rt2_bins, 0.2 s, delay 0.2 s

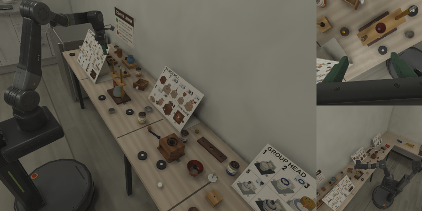R 647 143 370, 15 -10 -98, -58 -82 0, 84. Base. Camera -4 -1047 982, 55 54 -64, 73 -68 7

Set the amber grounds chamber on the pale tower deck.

0 128 128 128 128 128 128 60 146 153 128
